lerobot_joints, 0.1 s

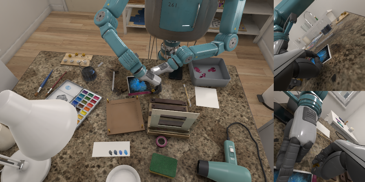R joints 61 28 -62 77 86 -60 -49, 527 -83 16, -2 5 -100, 14 99 5, 6, tips 16 36 125, 25 56 127, 6 58 126. L joints 33 10 -55 94 28 -44 -4, 452 -96 -11, 16 -26 -95, -50 81 -31, 0, tips 32 -78 94, 28 -110 121, 6 -40 64. Torso joints 258. Base. Camera 1035 -75 672, -59 -11 -80, -17 98 0
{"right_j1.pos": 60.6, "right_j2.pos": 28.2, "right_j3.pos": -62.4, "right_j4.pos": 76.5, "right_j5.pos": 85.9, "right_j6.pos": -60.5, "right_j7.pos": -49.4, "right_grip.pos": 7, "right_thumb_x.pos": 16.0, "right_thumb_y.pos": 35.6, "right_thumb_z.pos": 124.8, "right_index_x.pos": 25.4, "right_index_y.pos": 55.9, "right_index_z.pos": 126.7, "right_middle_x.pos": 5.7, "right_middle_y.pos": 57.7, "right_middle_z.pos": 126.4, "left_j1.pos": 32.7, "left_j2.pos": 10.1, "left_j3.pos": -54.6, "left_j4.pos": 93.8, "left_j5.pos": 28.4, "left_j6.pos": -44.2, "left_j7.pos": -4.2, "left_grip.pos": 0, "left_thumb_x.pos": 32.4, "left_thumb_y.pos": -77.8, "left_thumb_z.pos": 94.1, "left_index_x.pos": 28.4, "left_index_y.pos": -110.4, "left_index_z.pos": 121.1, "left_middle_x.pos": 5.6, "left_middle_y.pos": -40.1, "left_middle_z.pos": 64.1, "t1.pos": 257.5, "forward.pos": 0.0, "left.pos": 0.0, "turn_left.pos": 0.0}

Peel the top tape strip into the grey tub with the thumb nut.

{"right_j1.pos": 60.3, "right_j2.pos": 28.6, "right_j3.pos": -62.0, "right_j4.pos": 75.6, "right_j5.pos": 86.5, "right_j6.pos": -60.6, "right_j7.pos": -50.9, "right_grip.pos": 0, "right_thumb_x.pos": 16.7, "right_thumb_y.pos": 54.5, "right_thumb_z.pos": 118.1, "right_index_x.pos": 22.0, "right_index_y.pos": 44.2, "right_index_z.pos": 122.3, "right_middle_x.pos": 5.4, "right_middle_y.pos": 46.8, "right_middle_z.pos": 121.6, "left_j1.pos": 32.9, "left_j2.pos": 9.9, "left_j3.pos": -54.7, "left_j4.pos": 93.4, "left_j5.pos": 28.2, "left_j6.pos": -44.7, "left_j7.pos": -4.1, "left_grip.pos": 0, "left_thumb_x.pos": 32.2, "left_thumb_y.pos": -77.5, "left_thumb_z.pos": 94.3, "left_index_x.pos": 28.1, "left_index_y.pos": -107.0, "left_index_z.pos": 122.4, "left_middle_x.pos": 5.6, "left_middle_y.pos": -39.5, "left_middle_z.pos": 64.3, "t1.pos": 257.2, "forward.pos": 0.0, "left.pos": -0.2, "turn_left.pos": 0.0}
